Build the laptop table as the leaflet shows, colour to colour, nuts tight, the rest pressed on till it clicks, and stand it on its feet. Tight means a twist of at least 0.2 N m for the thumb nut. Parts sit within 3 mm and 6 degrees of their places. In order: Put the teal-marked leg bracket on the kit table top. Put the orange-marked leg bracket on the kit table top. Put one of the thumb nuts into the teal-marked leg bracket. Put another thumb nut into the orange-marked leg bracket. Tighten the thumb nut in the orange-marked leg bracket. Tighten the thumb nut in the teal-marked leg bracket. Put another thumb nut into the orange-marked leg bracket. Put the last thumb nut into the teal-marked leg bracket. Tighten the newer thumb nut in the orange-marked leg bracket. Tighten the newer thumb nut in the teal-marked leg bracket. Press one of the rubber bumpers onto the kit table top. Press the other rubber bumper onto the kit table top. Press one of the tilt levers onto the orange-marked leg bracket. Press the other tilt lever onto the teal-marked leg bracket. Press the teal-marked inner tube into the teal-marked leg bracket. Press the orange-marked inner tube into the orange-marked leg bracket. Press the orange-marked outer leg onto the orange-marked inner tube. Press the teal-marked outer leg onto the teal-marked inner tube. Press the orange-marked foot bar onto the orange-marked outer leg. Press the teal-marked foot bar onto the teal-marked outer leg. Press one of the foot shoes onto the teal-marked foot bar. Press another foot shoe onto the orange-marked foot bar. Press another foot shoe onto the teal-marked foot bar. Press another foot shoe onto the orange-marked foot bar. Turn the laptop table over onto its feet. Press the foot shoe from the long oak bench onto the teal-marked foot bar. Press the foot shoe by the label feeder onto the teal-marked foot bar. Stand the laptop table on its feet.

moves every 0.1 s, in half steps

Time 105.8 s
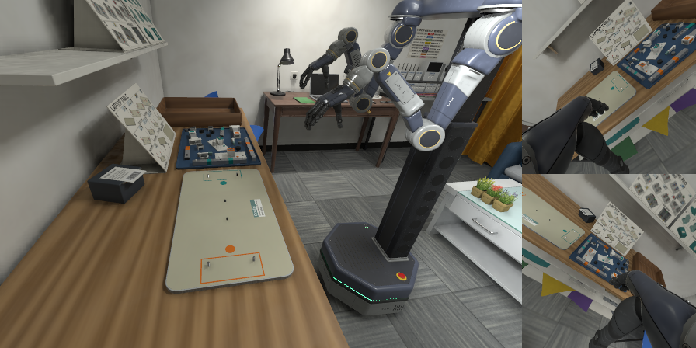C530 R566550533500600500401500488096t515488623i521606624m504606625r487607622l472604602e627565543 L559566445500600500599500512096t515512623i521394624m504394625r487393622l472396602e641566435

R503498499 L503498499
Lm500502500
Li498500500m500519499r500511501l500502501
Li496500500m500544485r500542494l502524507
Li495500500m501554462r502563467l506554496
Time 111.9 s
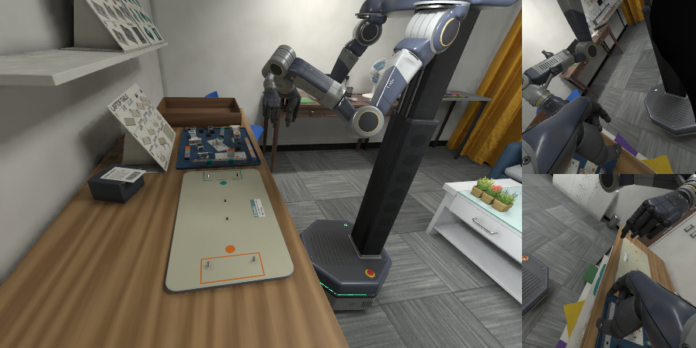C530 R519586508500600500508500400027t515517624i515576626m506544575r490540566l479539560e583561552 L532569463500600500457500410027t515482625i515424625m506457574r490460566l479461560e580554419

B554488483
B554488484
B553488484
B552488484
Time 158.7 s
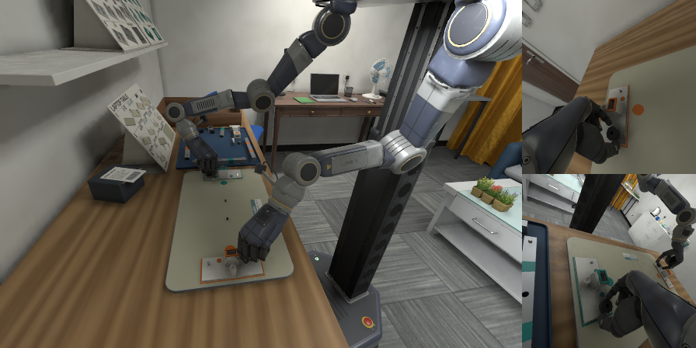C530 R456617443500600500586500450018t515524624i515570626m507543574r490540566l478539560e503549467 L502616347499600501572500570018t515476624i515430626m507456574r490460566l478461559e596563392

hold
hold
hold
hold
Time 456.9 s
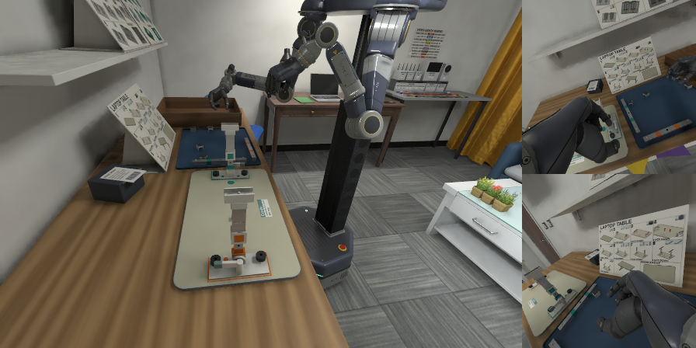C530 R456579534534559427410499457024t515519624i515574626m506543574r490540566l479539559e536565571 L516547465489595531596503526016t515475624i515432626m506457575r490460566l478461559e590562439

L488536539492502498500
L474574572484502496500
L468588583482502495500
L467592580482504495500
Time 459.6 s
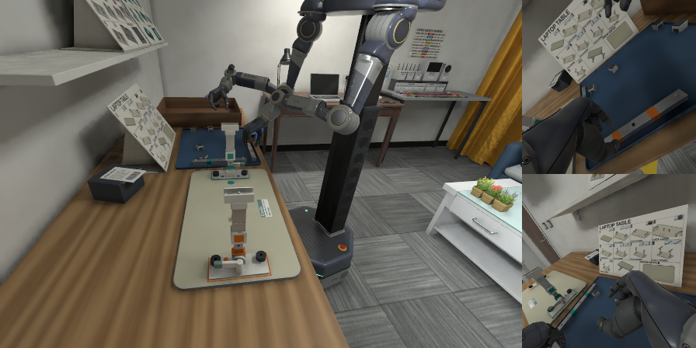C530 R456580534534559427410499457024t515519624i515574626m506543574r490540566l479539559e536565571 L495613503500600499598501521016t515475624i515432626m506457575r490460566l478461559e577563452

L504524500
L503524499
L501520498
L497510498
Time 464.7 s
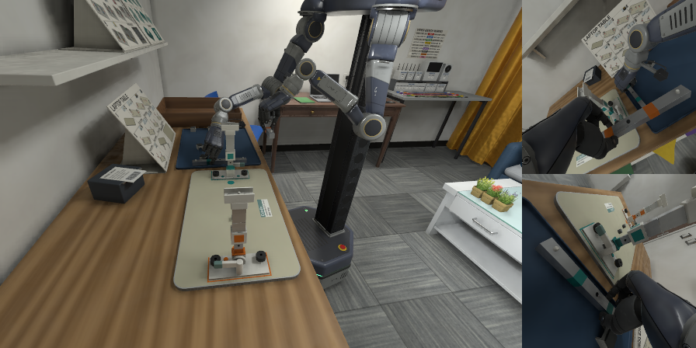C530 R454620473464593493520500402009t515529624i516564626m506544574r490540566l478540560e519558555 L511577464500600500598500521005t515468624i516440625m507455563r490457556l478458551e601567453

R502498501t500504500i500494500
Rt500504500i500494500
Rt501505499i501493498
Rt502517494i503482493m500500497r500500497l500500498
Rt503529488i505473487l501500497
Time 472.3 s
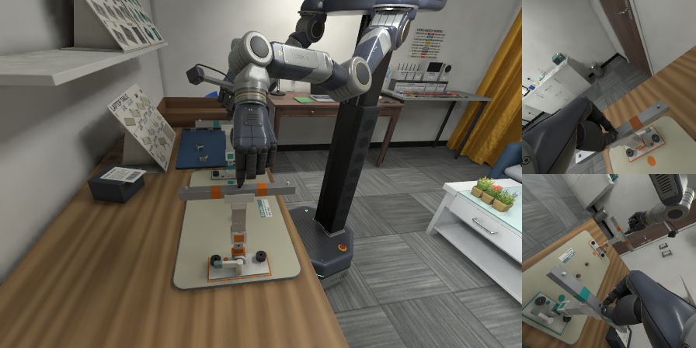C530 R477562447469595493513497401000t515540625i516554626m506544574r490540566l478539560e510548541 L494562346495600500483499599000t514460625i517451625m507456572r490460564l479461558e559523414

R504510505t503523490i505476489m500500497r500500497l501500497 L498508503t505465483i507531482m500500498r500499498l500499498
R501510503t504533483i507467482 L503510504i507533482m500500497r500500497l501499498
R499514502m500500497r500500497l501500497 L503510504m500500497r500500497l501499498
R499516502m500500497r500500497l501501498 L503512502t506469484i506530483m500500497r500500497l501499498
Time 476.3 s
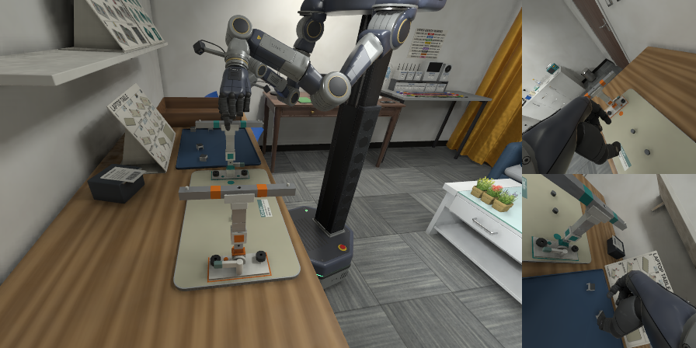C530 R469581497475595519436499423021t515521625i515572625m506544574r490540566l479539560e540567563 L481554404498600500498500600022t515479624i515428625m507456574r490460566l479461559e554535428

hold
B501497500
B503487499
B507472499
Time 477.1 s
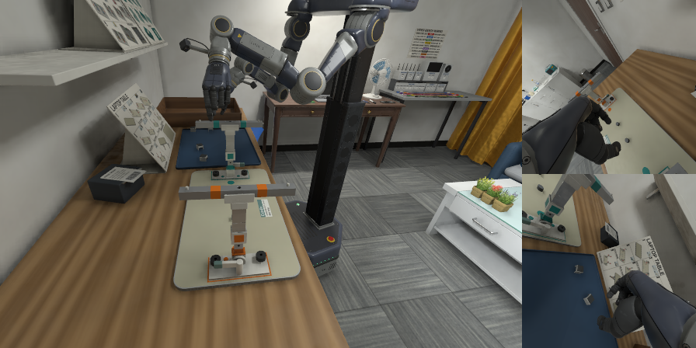C530 R456581514476595519436499424021t515521625i515572625m506544574r490540566l479539560e526567582 L467554421498600500498500600022t515479624i515428625m507456574r490460566l479461559e537535447

B512450498
B510459499
L507500495 B507470499
B504484499
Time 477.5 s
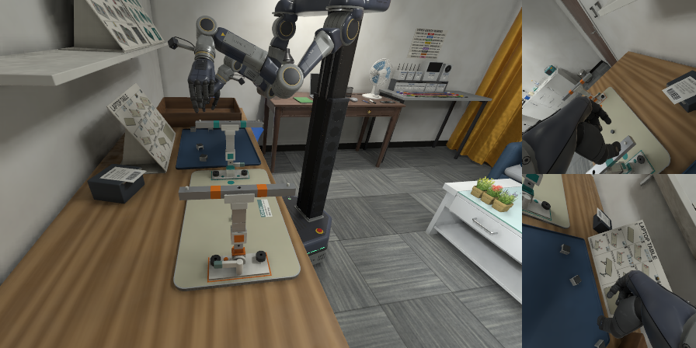C530 R442581532476595519435499424021t515521625i515572625m506544574r490540566l479539560e514567597 L453554439498600500499500600022t515479624i515428625m507456574r490460566l479461559e525535462

hold
hold
hold
hold
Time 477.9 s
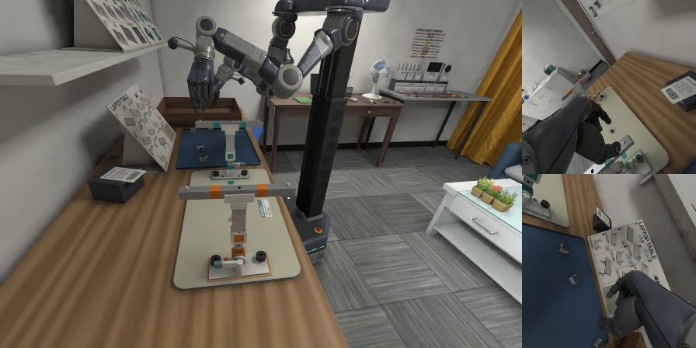C530 R442580532475595519435499424021t515521625i515572625m506544574r490540566l479539560e513567598 L453554439498600500499500600022t515479624i515428625m507456574r490460566l479461559e525535463

hold
hold
hold
hold
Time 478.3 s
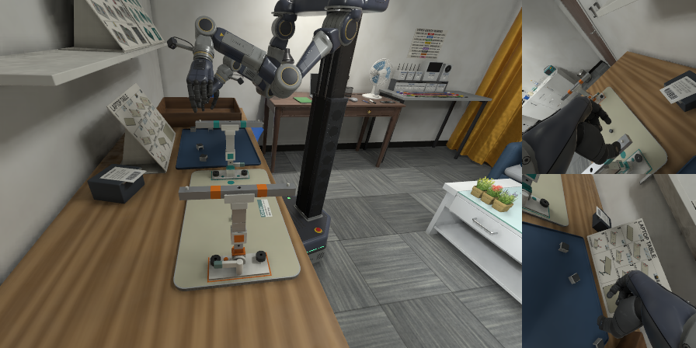C530 R441581534476595519435499424021t515521625i515572625m506544574r490540566l479539560e513567598 L452554440498600500499500600022t515479624i515428625m507456574r490460566l479461559e524535463

hold
R497526535500516500500 L494496547500504500500
R490552572500532500500 L483498593501508498500
R487560589500538500500 L480518606499508497500
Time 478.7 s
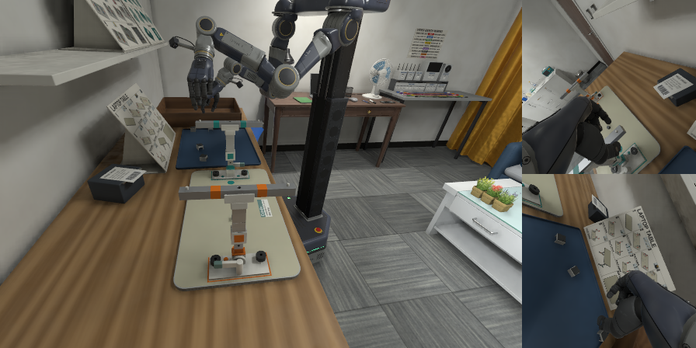C530 R440586541478595522426499432021t515521625i515573625m506544574r490540566l479539560e519568599 L450554450498600500502500600022t515479624i515428625m507456574r490460566l479461559e522536467

R487560589500540500500 L483542596498508499500
R489558585501542498500 L487566582500506500500
R487552585503542499500 L491582566501504498500
R486546586503544499500 L493592553501504498500e507524529
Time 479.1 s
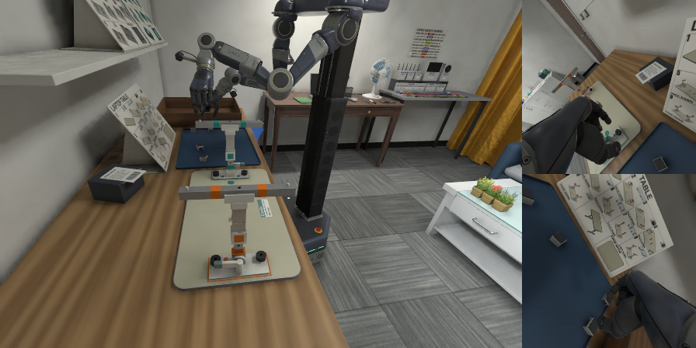C530 R438598558486595527410500455021t515521625i515573625m506544574r490540566l479539560e530568600 L447565467499600500506500600022t515479624i515428625m507456574r490460566l479461559e521541477

R487542585500544500500 L493598546500504500500e509522525
R494544556500528500500 L493600542502504501500
R499544522502510501500 L495600538502504501500
R502526505 L498602533
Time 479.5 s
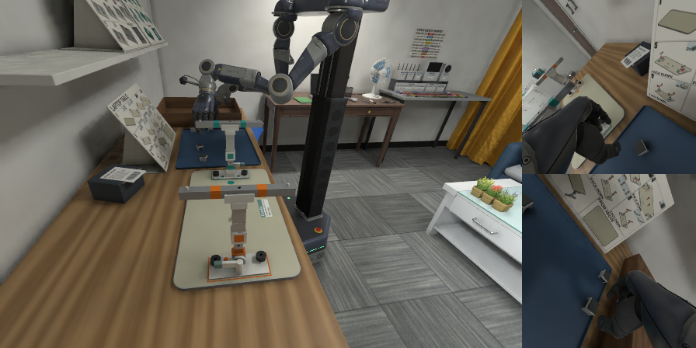C530 R435608573494595530402501480021t515521625i515573625m506544574r490540566l479539560e533568600 L445587477500600500509500600022t515479624i515428625m507456574r490460566l479461559e523546483

R503508499 L499600527500502500500
L500582516
L501560507501502503500
L502532501
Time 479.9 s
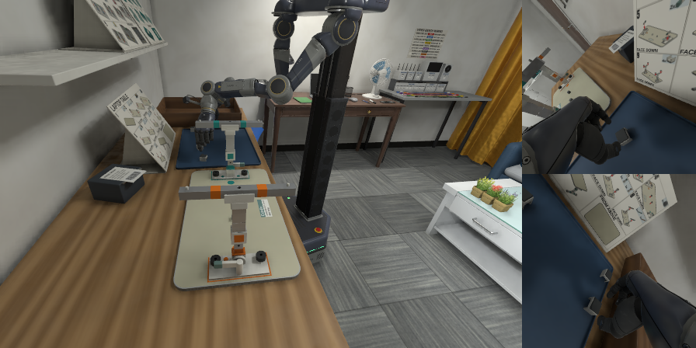C530 R435611573494595531402500480021t515521625i515573625m506544574r490540566l479539560e533568600 L444608482501600500510500599022t515479624i515428625m507456574r490460566l479461559e523547489

hold
L503498499500500500500
hold
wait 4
R501498498
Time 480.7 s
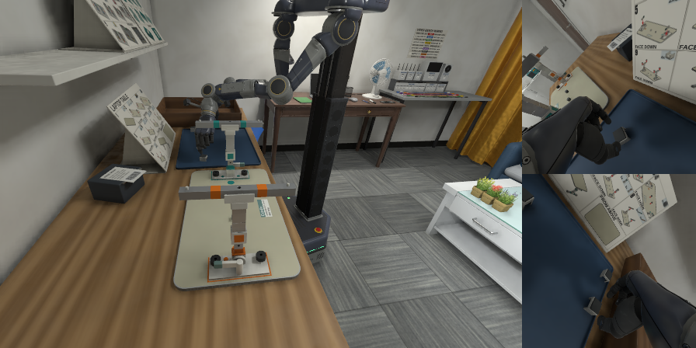C530 R435611573494595531402500480021t515521625i515573625m506544574r490540566l479539560e533568600 L444610482500600500511500599022t515479624i515428625m507456574r490460566l479461559e523548489

hold
hold
hold
R502512501 L503512499
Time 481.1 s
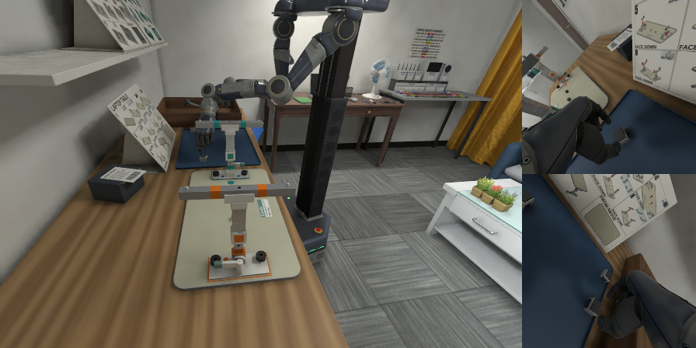C530 R435611573494595531402500480021t515521625i515573625m506544574r490540566l479539560e533568600 L444610482500600500511500599022t515479624i515428625m507456574r490460566l479461559e523548489

R502526501 L503526499500498500500
R503532499498500499500 L502530501
R503530499 L502528501
R502526501 L503526499
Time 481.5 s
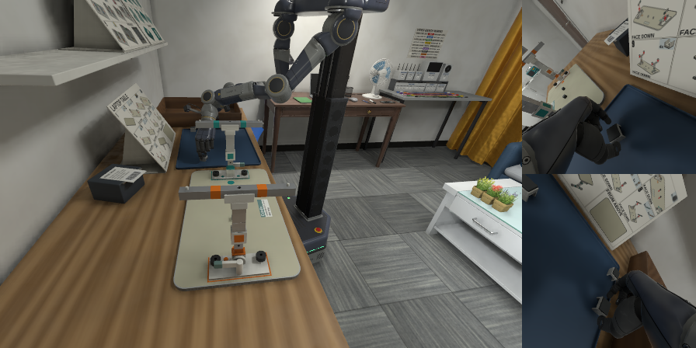C530 R435618573494595530402501480021t515521625i515573625m506544574r490540566l479539560e533568600 L444618482500600500510500599022t515479624i515428625m507456574r490460566l479461559e522547491

R502520501t500505500i500496500 L503520499t500495500i500503500
R503510499t500506500i500495500 L503510499t500494500i500504500
Rt500506500i500495500 Li500504500
Rt500505500i500495500 Lt500495500i500504500
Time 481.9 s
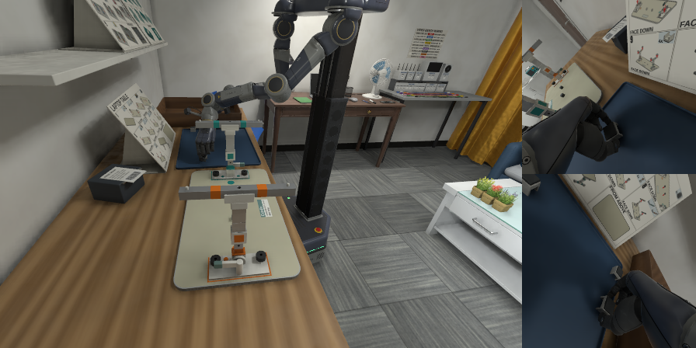C530 R435620573494595530402500480013t515527625i515568626m506544574r490540566l479539560e533568600 L444620482500600500510500599014t515473624i515431625m507457574r490460566l479461559e521547493

Rt500505500i500495500 Lt500496500i500504500
Rt500504499i500496499 Lt500495500i500505500
Rt501511496i502488496m500500498r500501498l500500498 Lt500496499i500505499
Rt502519493i503481493m500500497r500500497 Lt501488496i502512496m500500497r500499498l500500498
Rt502521493i503480493m500500497r500500497l501500497 Lt502480493i503519493r500500497
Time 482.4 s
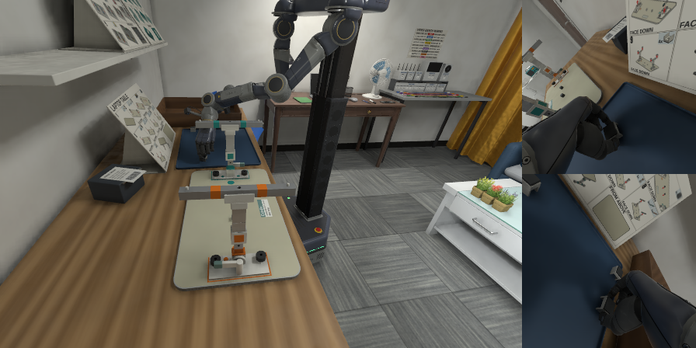C530 R435620573494595530402500480011t515529624i515566625m506544573r490540565l479539558e533568600 L444620482500600500510500599012t515472625i515433625m507457574r490460566l479461559e521547493

Rt502521493m500500497r500500497 Lt502479493i503519494m500500497l501500497
R502492501m500500497r500500497l501500498 L503492499t502479493i503520494m500500497r500500497
R502468501m500500497r500500497l500500498 L503466499m500500497r500500497l501499498
R502442497500498500500m500500497r500500497l500500498 L503438499m500500497r500500497l500500498
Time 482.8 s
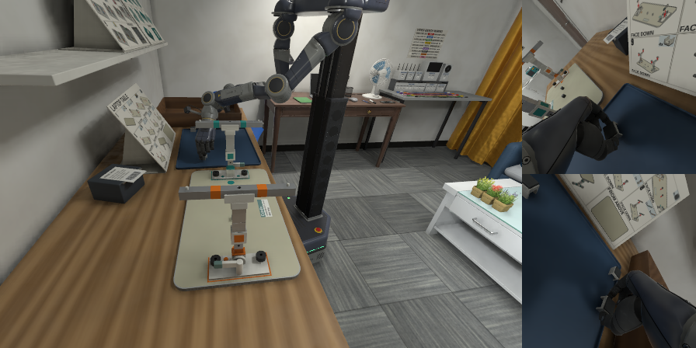C530 R435617573494595530402500480010t515529624i515565625m507544569r490540561l479539555e534568600 L444617482500600500510500599010t515470624i515434625m507456569r491460562l479460556e522547491

R501436478499490502500 L504420497m500500497r500500497l500500498e504496472
R498440458498480503500m500500497r500501497l500501498 L505408496498500499500
R497440432496468503500 L503396490497500501500m500500497r499499497l500499498
R493438414495458504500m500500497l500501498 L503386486497500501500
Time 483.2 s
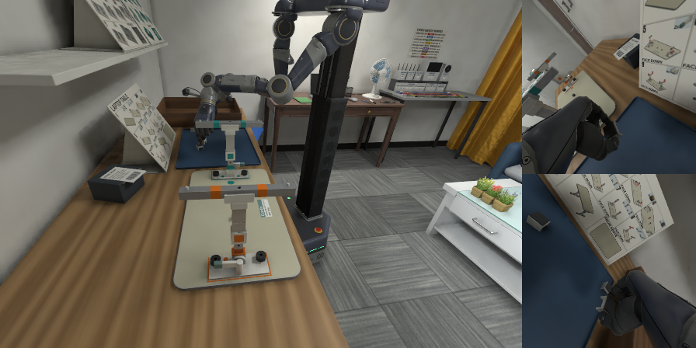C530 R434603564488596527406498465010t515529624i515565625m507544565r491541558l479540553e530568600 L444597481499600499510501599010t515470624i515434625m507456566r490460559l479460553e523547486

R493432409494458506500m500501498r499501499 L506384476496500500500m500500497l500499498
R494426412493460505500 L509386466
R495422415494462503500 L511390456497500498500m500499498r500499499l500499499e485470464
R494420416495464504500m500500499r500501499l500501499 L512394445496500500500e488468459
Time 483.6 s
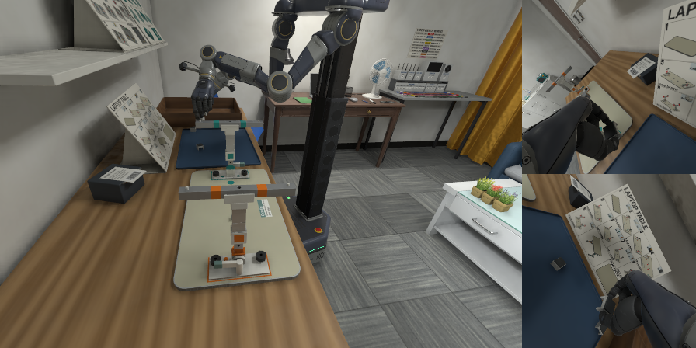C530 R432587543477596517422493438011t515529624i515565625m507545563r490541557l479541552e518568599 L446571473499600496510504599010t515470624i515434625m507456563r490459557l478459551e521542479

R493420418495464504500 L515404435496500500500e495470456
R496424425494466503500e420478488 L518410426496500500500t501480493r500498499
R499454456496480503500 L521418416496500500500
R500486488 L523428410496500500500
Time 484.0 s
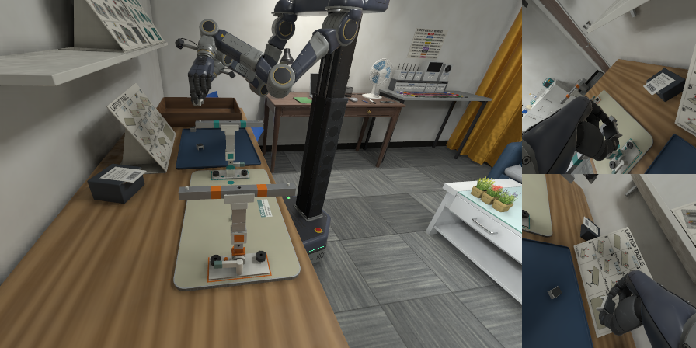C530 R430573528472595509438489422010t515529624i515565625m507545562r490542556l478542551e503564596 L449551457499600493511507599011t515470624i515434625m507455562r490457556l478458551e521536469

R503498499 L524440403496502500500
R503498502498500499500 L525448397495502502500
L525458393495500502500
L522470398496500500500e524478456
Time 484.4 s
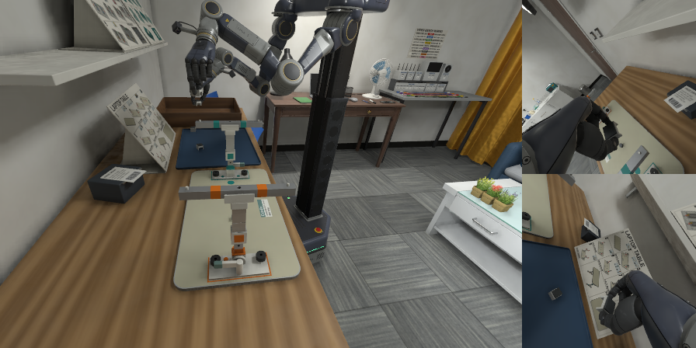C530 R431573527472596508439489422010t515529624i515565625m507545562r490542556l478542551e503564596 L454539433499599490511510599011t515470624i515434625m507455562r490457556l478458551e525531458

L515484440497500501500
L507494483
L501498503
hold
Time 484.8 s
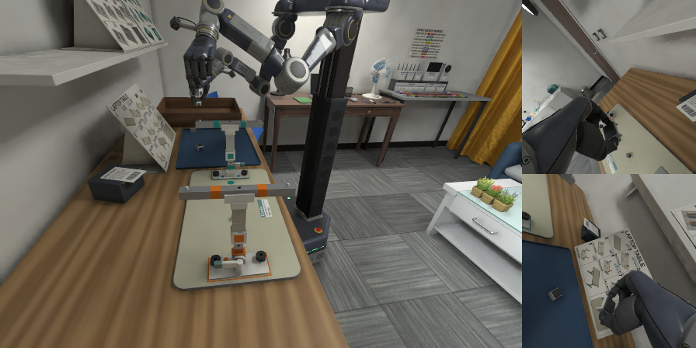C530 R431573527472596508439489422010t515529624i515565625m507545562r490542556l478542551e503564596 L456537425499599489511511599011t515470624i515434625m507455562r490457556l478458551e528529455

hold
hold
hold
L503500504
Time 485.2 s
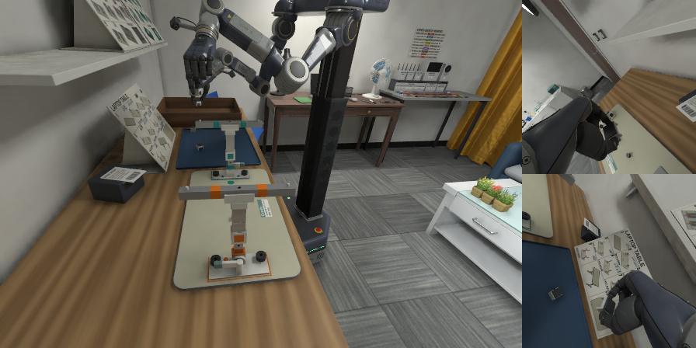C530 R431573527472596508439489422010t515529624i515565625m507545562r490542556l478542551e503564596 L456537425499599489511511599011t515470624i515434625m507455562r490457556l478458551e527529455

L503500504
R501498503
hold
hold
B500502504
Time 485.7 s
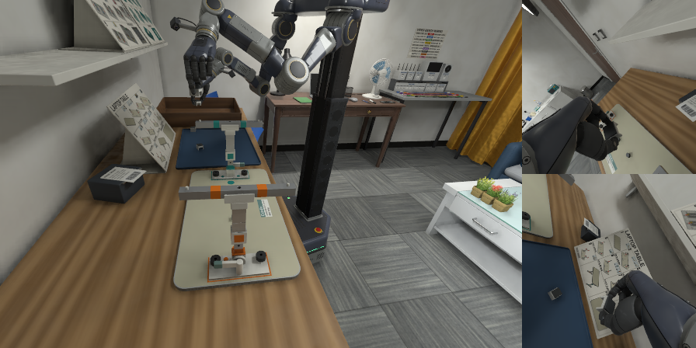C530 R430573528472596508439489422010t515529624i515565625m507545562r490542556l478542551e503564596 L456538425499599489511511599011t515470624i515434625m507455562r490457556l478458551e528529455

B502506518
B503512536
B504518550
B505521557
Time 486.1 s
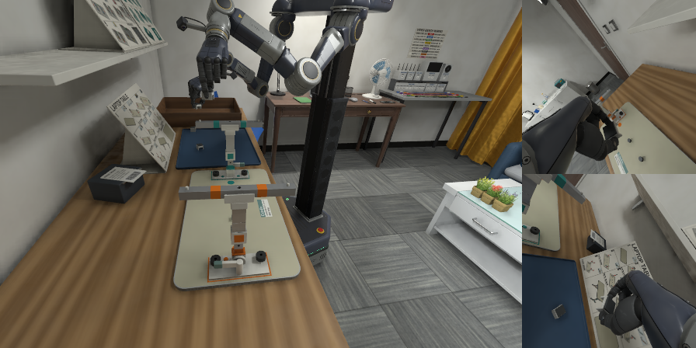C530 R435573510472596505447489416010t515529624i515565625m507545562r490542556l478542551e501564585 L470537411500599488502512599011t515470624i515434625m507455562r490457556l478458551e539529446

B505521557
B504518551
B503513538
B502507520
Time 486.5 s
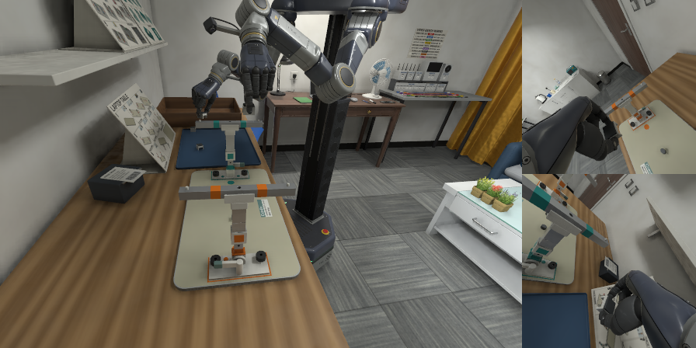C530 R447573480471596501460489409010t515529624i515565625m507545562r490542556l478542551e499564566 L497538387501599489486511598011t515470624i515434625m507455562r490457556l478458551e559529435

hold
hold
hold
hold
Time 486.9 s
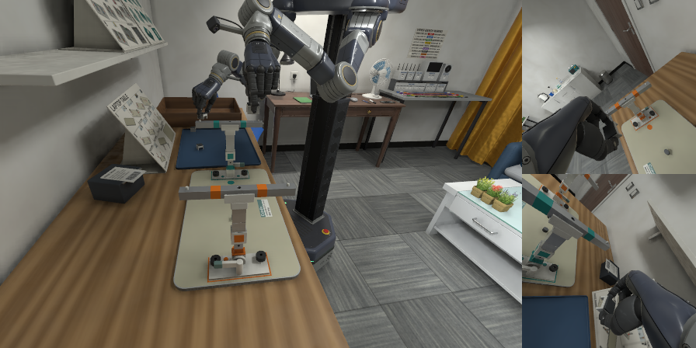C530 R447573480471596501461489409010t515529624i515565625m507545562r490542556l478542551e499564565 L498537388502599488486512598011t515470624i515434625m507455562r490457556l478458551e560529434

hold
hold
hold
hold
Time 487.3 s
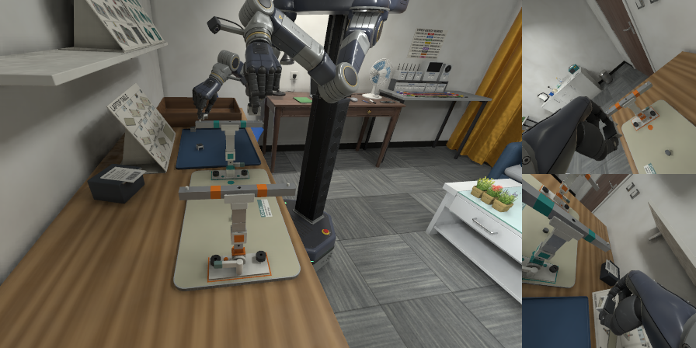C530 R447573479471596501461489409010t515529624i515565625m507545562r490542556l478542551e499564565 L498538387502599489485511598011t515470624i515434625m507455562r490457556l478458551e560529434

R502494497500498500500 L504498497
R508466465497484501500 L522500464496500500500
R514438430494468503500t501520493r500501500 L542504429494500499500
R517430411494458503500 L548520414494500499500
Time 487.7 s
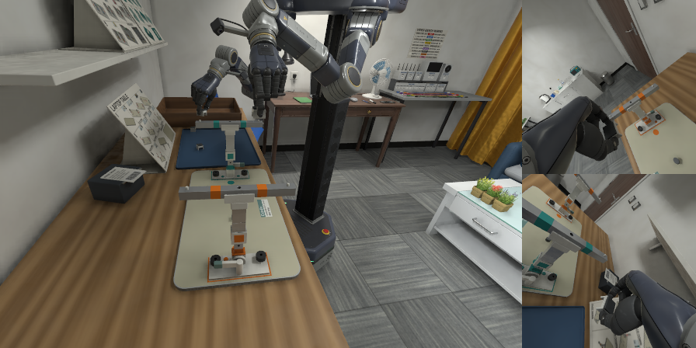C530 R448566471470595495473486405010t515529624i515565625m507545562r490542556l478542551e493561560 L502538379502599486485514598011t515470624i515434625m507455562r490457556l478458551e563530432

R518436405494456503500 L547534416494500499500
R519454401491452504500 L544544424494500499500
R518476402489450503500 L542550428493502501500e535512494
R511508435492466502500 L542552429493502501500e532510495
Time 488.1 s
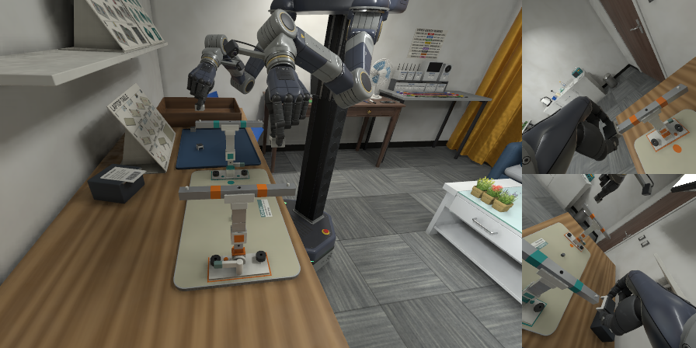C530 R452556448472594480509481402010t515529624i515565625m507545562r490543556l478542551e481550548 L512548360503598482486518597011t515470624i515434625m507455562r490457556l478458551e571532431

R507534472495484502500 L540552435493500501500e524508497
R504530493 L526552462
R502510501497498501500 L509546489
L501526503
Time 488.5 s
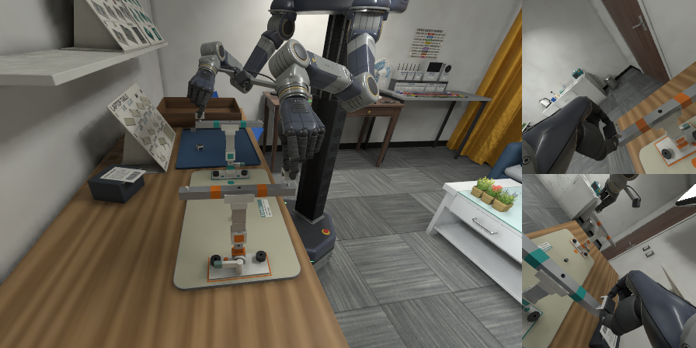C530 R453561443473593476516480403010t515529624i515565625m507545562r490543556l478542551e482550548 L518558350503598480486520597011t515470624i515434625m507455562r490457556l478458551e575535432

hold
hold
hold
L501498503
Lt503481494i504521493
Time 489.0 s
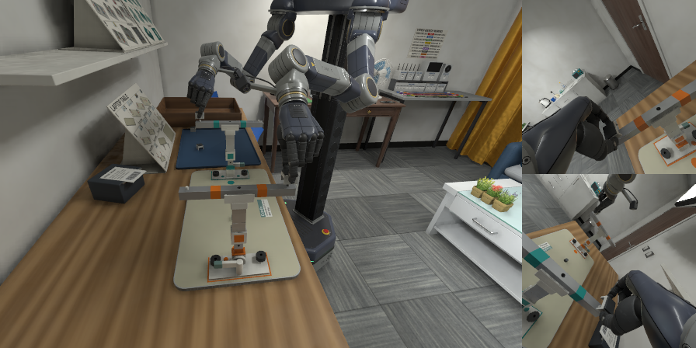C530 R453561443473593475517479404010t515529624i515565625m507545562r490543556l478542551e482550548 L518561350503598479486521597011t515470624i515434625m507455562r490457556l478458551e576536432

R500500504 L500500504
R500506504 L499504506498500499500
R500508504499500497500 L499508506497500498500
R500510504 L499508506
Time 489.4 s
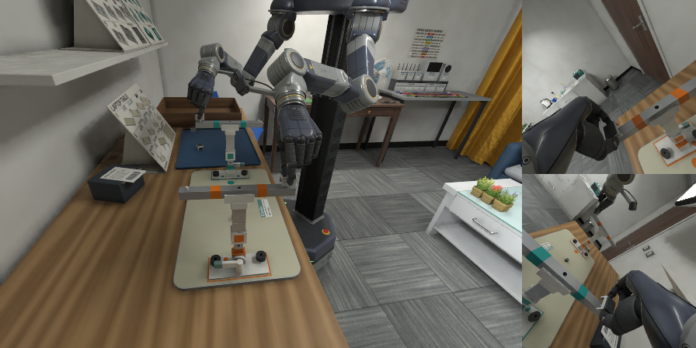C530 R453562444474593475516479404010t515529624i515565625m507545562r490543556l478542551e482551548 L518562351504597478486522597011t516470624i516434625m507455562r490457556l478458551e576536433

R501508503 L500506504498500499500
R503504499500502500500 L502504501
R504500497503502502500 L503500499503500502500
R502500497512500502500 L502498497512500502500
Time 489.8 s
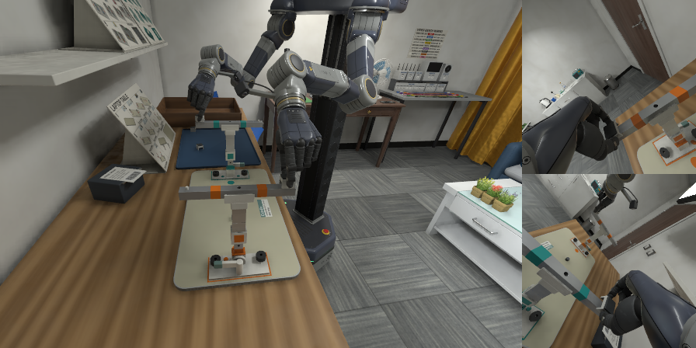C530 R453563443473594478516481403010t515529624i515565625m507545562r490543556l478542551e482551548 L518563350503598480486520597011t516470624i516434625m507455562r490457556l478458551e575537433

R502500497519500503500 L502500497517500503500
R502500497519500503500 L502500497520500502500
R501502498519500503500 L501502498520500502500
R502504501517500503500 L500502500515500502500
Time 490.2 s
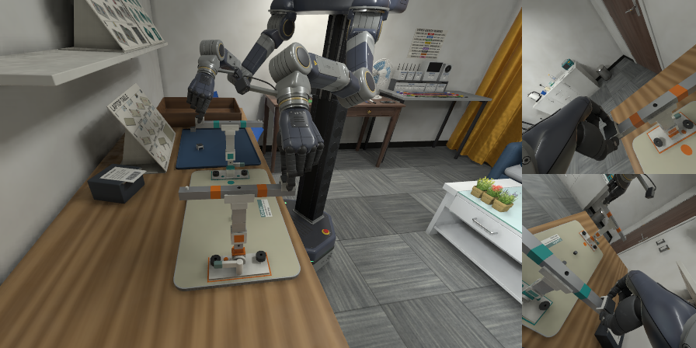C530 R453564442471595492516496401010t514529624i515565625m507545562r490543556l478542551e479545542 L518564350502600495486505599011t516470624i516434625m507455562r490457556l478458551e572532430

R501506503511500501500 L502502501510500503500
R501506503 L503504504
hold
hold
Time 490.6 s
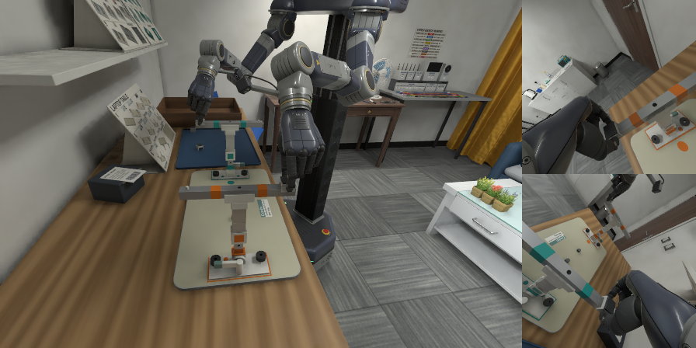C530 R453565443471595495516499401010t514529624i515565625m507545562r490543556l478542551e479544541 L518565350501600498486502599011t516470624i516434625m507455562r490457556l478458551e572530430

hold
hold
R501502503 L501506503
R501506503 L501510503
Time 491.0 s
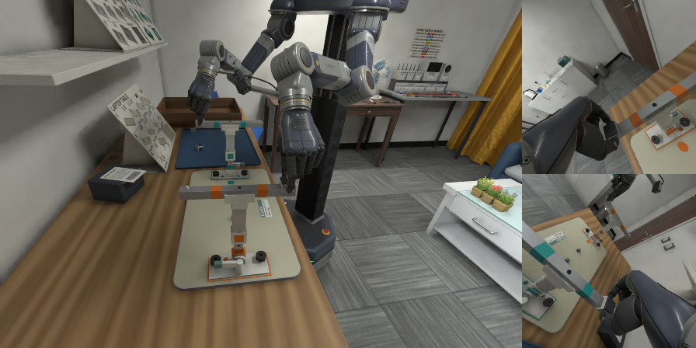C530 R453566443471595494516499401010t514529624i515565625m507545562r490543556l478542551e479544541 L518565350501600497486503599011t516470624i516434625m507455562r490457556l478458551e572530430

R501510503 L503514504
R499510502 L503518504
hold
hold
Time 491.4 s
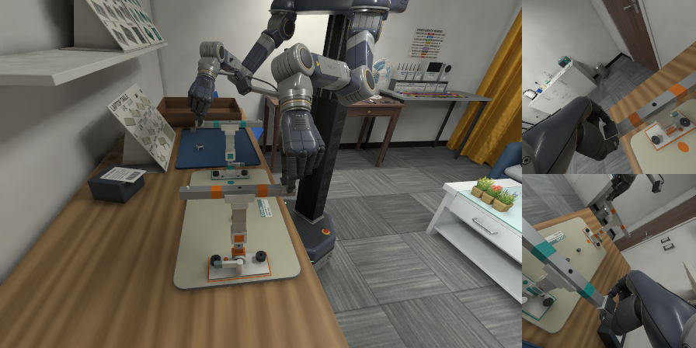C530 R453567443470595494516499401010t514530624i515566625m507545562r490543556l478542551e479544541 L518565350500600497486503599010t515470624i516434625m507455562r490457556l478458551e571531430

R502502501 L501510503
R502498501 L501506503
R502494501 L501502503
R501492503t503520494i503480493 L503500504
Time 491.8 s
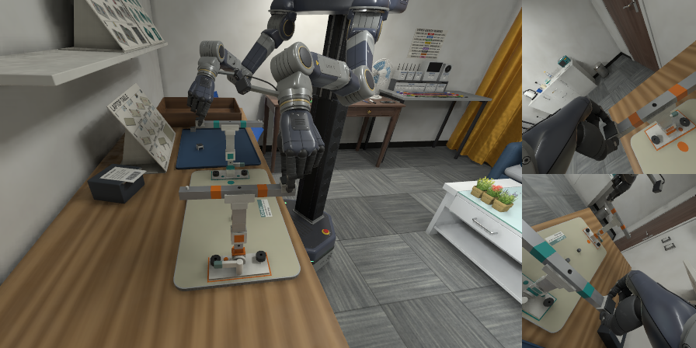C530 R453566443471595495516499401010t514530624i515566625m507545562r490543556l478542551e479544541 L518565350501600497486503599011t515470624i516434625m507455562r490457556l478458551e571530430

R501492503
hold
Lt504481494
hold
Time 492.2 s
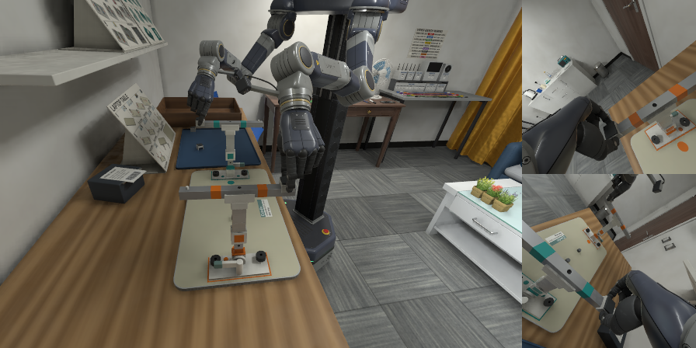C530 R453566443471595495516499401010t515529624i515565625m507545562r490543556l478542551e479544541 L518565349501600498486503599011t516470624i516434625m507455562r490457556l478458551e571530430

hold
L502508505
L502514505
L502518505
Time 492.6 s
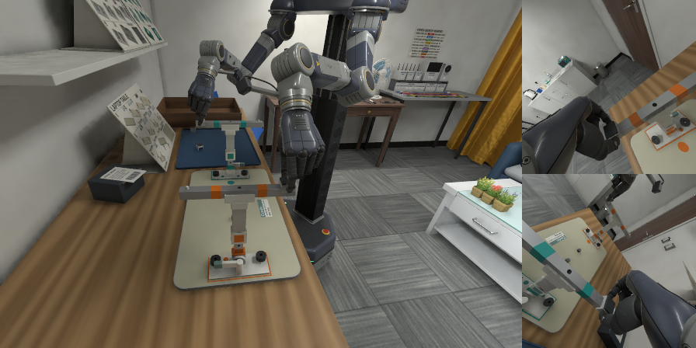C530 R453566443471595495516499401010t515529624i515566625m507545562r490543556l478542551e479544541 L518565350500600497486503599011t517470624i516434625m507455562r490457556l478458551e572531430

L503522504
L503522504
hold
L503516504
